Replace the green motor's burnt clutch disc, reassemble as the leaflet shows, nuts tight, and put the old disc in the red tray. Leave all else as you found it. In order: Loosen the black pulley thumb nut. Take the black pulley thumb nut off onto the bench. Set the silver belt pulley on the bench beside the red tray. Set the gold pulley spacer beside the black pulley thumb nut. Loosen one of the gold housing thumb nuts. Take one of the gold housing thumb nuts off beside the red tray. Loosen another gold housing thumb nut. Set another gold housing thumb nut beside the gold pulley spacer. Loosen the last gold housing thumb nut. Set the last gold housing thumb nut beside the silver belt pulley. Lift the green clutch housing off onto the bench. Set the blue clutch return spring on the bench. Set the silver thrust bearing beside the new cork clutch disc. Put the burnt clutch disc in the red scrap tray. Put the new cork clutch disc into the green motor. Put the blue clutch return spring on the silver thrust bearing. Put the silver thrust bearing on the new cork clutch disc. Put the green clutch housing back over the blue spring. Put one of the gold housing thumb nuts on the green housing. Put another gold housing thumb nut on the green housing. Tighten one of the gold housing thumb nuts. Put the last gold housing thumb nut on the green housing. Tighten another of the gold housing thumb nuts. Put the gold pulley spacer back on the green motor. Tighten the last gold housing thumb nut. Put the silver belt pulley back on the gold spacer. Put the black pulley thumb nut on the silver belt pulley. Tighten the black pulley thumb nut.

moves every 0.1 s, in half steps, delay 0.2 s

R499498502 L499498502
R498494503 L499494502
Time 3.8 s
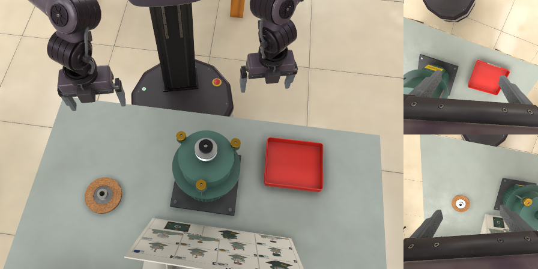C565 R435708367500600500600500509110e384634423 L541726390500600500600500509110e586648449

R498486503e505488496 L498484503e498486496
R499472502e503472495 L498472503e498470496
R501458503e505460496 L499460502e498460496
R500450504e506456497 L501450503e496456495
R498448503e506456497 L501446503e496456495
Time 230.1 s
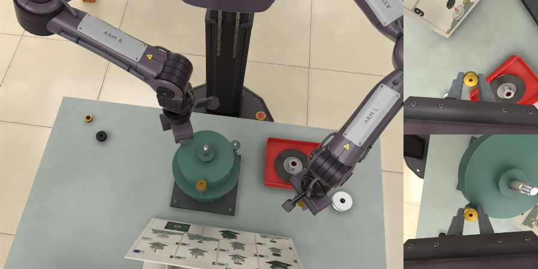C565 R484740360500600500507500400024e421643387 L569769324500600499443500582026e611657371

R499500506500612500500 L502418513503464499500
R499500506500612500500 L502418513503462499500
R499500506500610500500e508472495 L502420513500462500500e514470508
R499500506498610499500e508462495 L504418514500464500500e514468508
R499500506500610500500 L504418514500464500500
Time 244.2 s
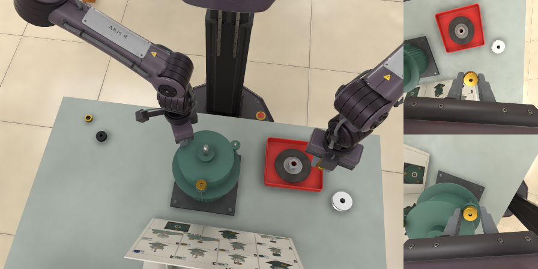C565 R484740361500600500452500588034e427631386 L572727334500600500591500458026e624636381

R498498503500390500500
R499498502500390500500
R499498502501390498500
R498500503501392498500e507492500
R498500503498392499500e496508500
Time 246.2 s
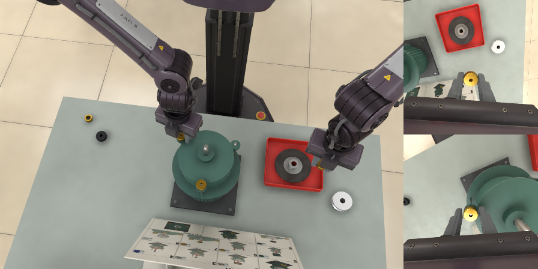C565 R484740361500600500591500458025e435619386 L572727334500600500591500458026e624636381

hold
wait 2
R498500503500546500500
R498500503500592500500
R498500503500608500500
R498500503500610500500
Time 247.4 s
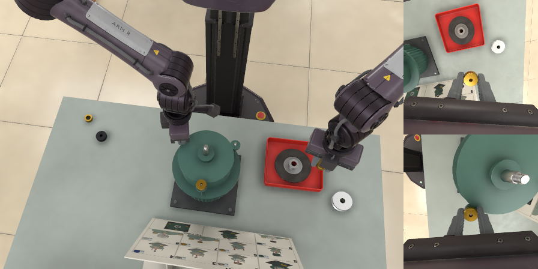C565 R484740360500600500485500401024e426631386 L572727334500600500591500458026e624636381

R497500505500610500500
R497500505500610500500
R497500505499610502500
R499500506499610502500
R499500506500610500500e495524501
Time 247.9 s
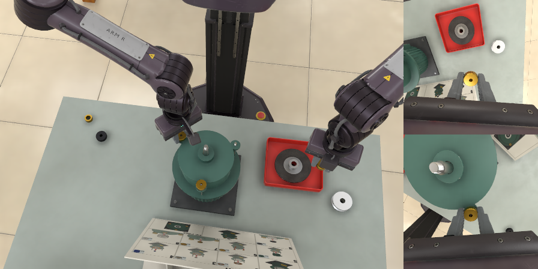C565 R484741360500600500407500463024e423639387 L572727334500600500591500458026e624636381

R499500506500610500500 Le494496494
R499500506500610500500
R499500506500610500500e495520501
R499500506500610500500e503502499 Le494502494
R499500506500610500500
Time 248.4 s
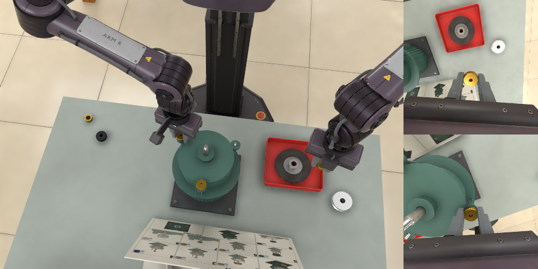C565 R484741360500600500422500562024e421644387 L572727334500600500591500458026e624636381

R500500504500610500500e504498498 Le494498494
R500500504500610500500e506496497
R500500504500610500500e501504498
R500500504500610500500e504500498 Le494500494
R500500504500610500500
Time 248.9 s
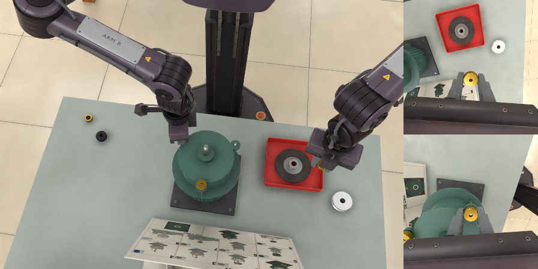C565 R484741360500600500514500599024e421644387 L572727334500600500591500458026e624635381

R500500504500612500500e501504498 Le496504495
R500500504500606500515e504494498
R500500504500570500510
hold
R498498503500466500500
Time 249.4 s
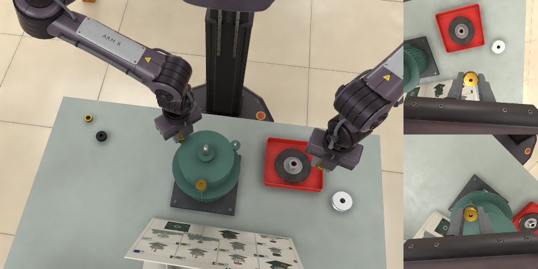C565 R484741361500600500590500543024e421644387 L572727334500600501591500458026e624635381

R498498503500416500500
R499498502498394499500e515476495
R499500502500390500500
R499498502500390500500
R499498502500390500500e511472497
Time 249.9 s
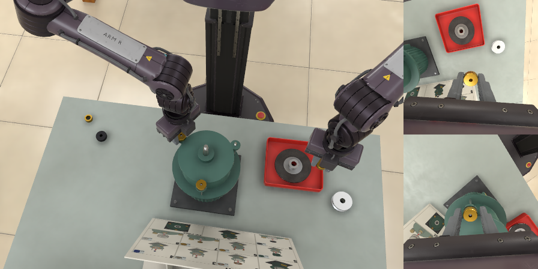C565 R484741361500600500553500585034e423640387 L572727334500600500591500458026e624636381

R498498503500392500500
R498498503500392500500
R499498502498390499500e515470497
R499500502500390500500
R499498502500392500500
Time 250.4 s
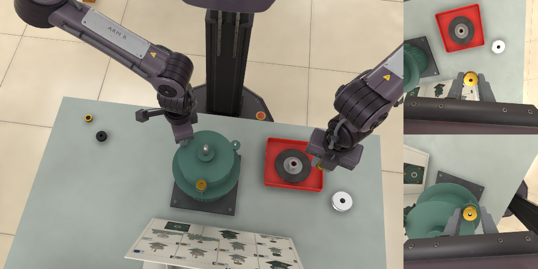C565 R484741361500600500453500588034e426632386 L572727334500600500591500458026e624636381

R498498503500390500500
R496498502500390500500e519470499
R498500503500390500500
R499498502500392500500e510490499
R499498502501392498500
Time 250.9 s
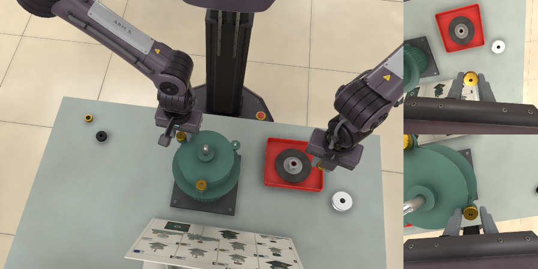C565 R484741361499600500400499492034e431624386 L572727334500600500591500458026e624636381

R496500502501392498500e503498499
R498500503500390500500e501502498
R499498502500390500500e499506497
R499498502500392500500e497508498
R499500502500392500500e501502498
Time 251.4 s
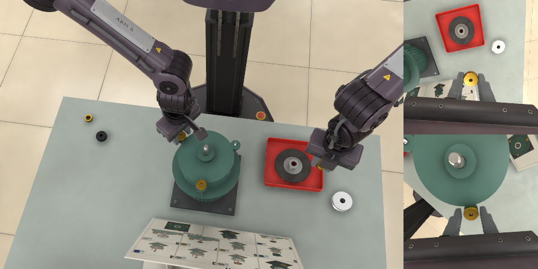C565 R484741361500600500457500410034e431624386 L572727334500600500591500458026e624636381

R498500503500390500500e503500499
R498498503500390500500e503498499
R498498503500390500500
R499498502500390500500
R499498502500398500479
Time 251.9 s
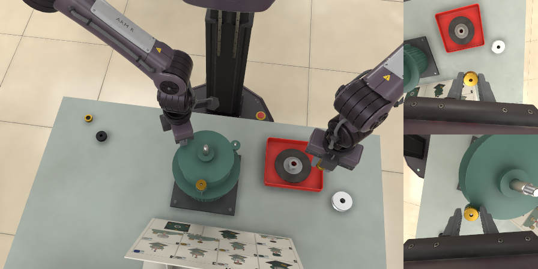C565 R484741361500600500547500412034e432622386 L572727334500600500591500458026e624636381

R498500503500432500500
R498500503500476500500
R498498503500536500500
R498498503500586500500
R498498503500606500500
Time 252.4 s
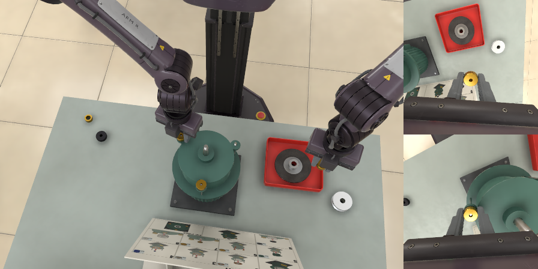C565 R484741361499600500588500452025e435620386 L572727334500600500591500458026e624636381

R498498503498612499500e478530498
R498498503498612499500
R498498503498610499500
R497498505498612499500
R497498505498612499500e486526501
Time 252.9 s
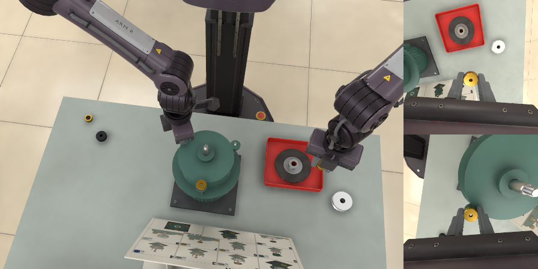C565 R484741360499600500507500400025e429628386 L572727334500600500591500458026e624636381

R497498505500610500500
R497498505500612500500
R497498505500612500500
R497498505500612500500
R499498506500612500500e493524500
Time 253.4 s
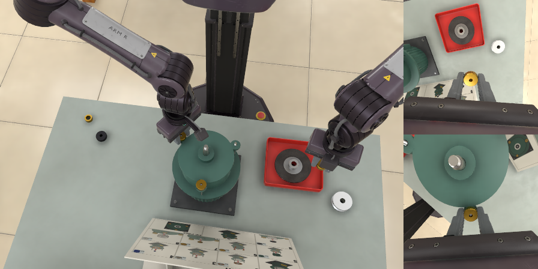C565 R484741360500600500417500444025e424636386 L572727334500600500591500458026e624636381

R499498506500612500500
R499498506500612500500
R499498506500612500500
R499498506498612499500e494522503
R499498506498612499500
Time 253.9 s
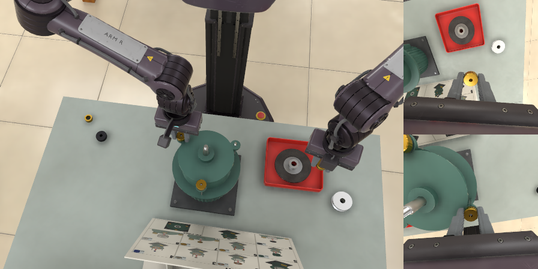C565 R484741360500600500415500553025e421643387 L572727334500600500591500458026e624636381

R499498506500612500500e503502499 Le494500494
R500498504500612500500
R500498504498612499500e503500499 Le492500493
R500498504498614499500e504496498 Le492498493
R500500504500614500500e504502498
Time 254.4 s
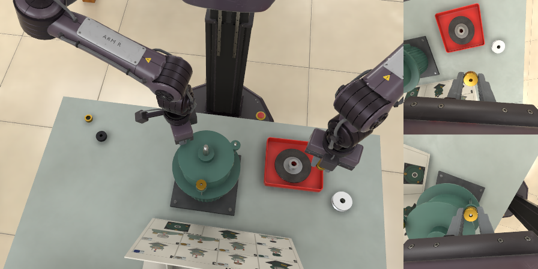C565 R484741360500600500492500600026e421644387 L572727334500600500591500458026e624635381

R500500504500604500500e505498499
R500500504500564500500
R500498504501524498500
hold
hold
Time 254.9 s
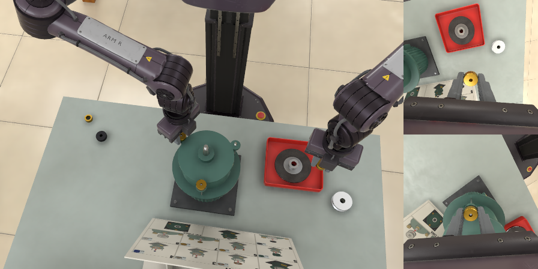C565 R484741360499600500566501575026e421644387 L572727334500600500591500458026e624636381

R498498503500544500500e503504499
R498498503500578500500
R500498504500556500500
R498500503500520500500
hold
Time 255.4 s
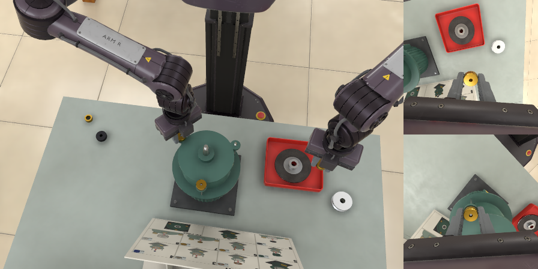C565 R484741361500600500588500547026e421646388 L572727334500600500591500458026e624636381

hold
R499498502500500500516e502492497 L469500514
R499496502e509486496 L438504526
L420504534498500499500
R498492503 L413504537
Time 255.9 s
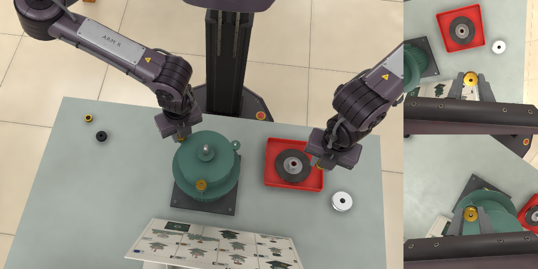C565 R484741361499600500590500544025e421644387 L568727335500600500591500458026e621635379

R492466505498496499500e497464505 L408504539e444484458
R482450510500490500510e491436511 L409506540e435480457
R459476522500480500500e473458522 L409506540e433492460
R438516535500470500500e453494533 L407506540e432506462
R428536539500466500500e447508539 L406506538e426508464
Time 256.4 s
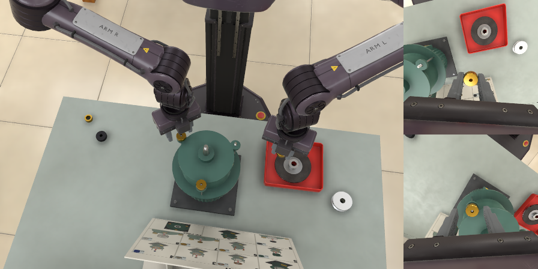C565 R479734363499600500586501551051e418635390 L541730346500600500591500458026e606633368

R428540536500464500500e449510540 L411508536e423506469
R428540536500464500500e449512544 L432522529
R431538538500464500500e452516546 L457532519
R434538538500464500500e450532554 L482524510
R434538538500466500500e452534558
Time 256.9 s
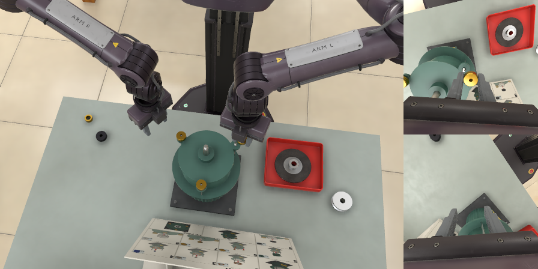C565 R461744372500600500566500575051e403638403 L521734354501600500591499458026e588636361

R431538538502466501500e454536563 L503498502
R431536538499464502500e457530565
R429538537499464502500e464530569
R432538537500464500500e468526570
R432538537500464500500e476524569
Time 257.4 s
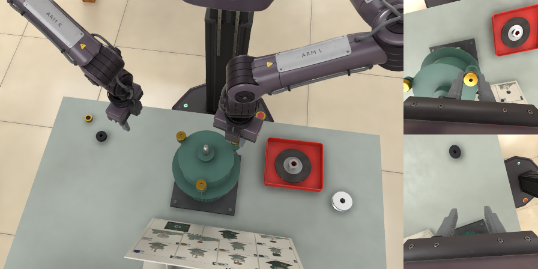C565 R440756383500600500535500594051e391647422 L520736355500600500591500458026e587637361

R432538537500464500500
R432538537500464500500
R432536537499464502500e490514557
R432536537499464502500e490508552
R432538537500464500500e495508544
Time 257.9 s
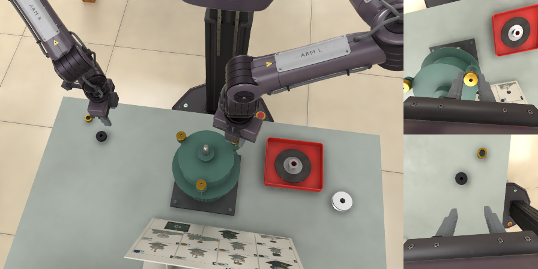C565 R423766392500600500504500600051e386651440 L520736355500600500591500458026e587637361

R431536534500464500500
R432538537500464500500
R445540530499470502500
R459538522499478502500
R479522513500488500500
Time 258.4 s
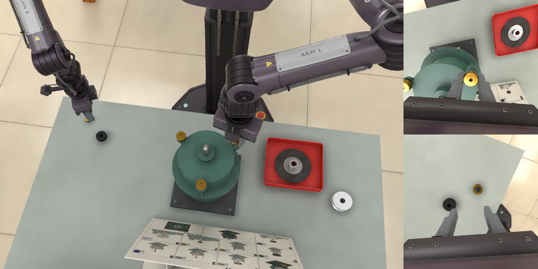C565 R404777402500600501471500596051e385653449 L520736355500600500591500458026e587637361

R494506506
hold
hold
hold
hold
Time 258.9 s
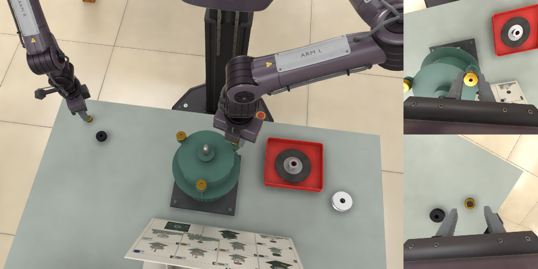C565 R399782404500600500464500593051e385653449 L520736355500600500591500458026e587637361

R504498500 L503500502
hold
R504496500
L503498502
hold
R502504501
